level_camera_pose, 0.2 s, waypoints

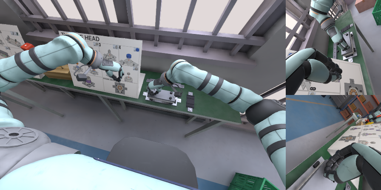R 39 490 285, 0 100 4, -99 -1 12, 6, tips 13 29 104, 20 48 105, 5 47 105. L -128 379 297, 0 100 0, -96 0 -28, 0, tips 13 -35 105, 20 -42 105, 6 -42 106. Base. Head 14 52. Camera 1323, -3 87 49, 100 4 0
R510623321500600504401499512006t500500500i500500500m500500500 L468595324500600500404500472000t500500500i500500500m500500500 B500500500 E500500

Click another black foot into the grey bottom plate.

R510623321500600504401500512000t501509497i499497499m500497498 Lt500496498i499502499m500502499
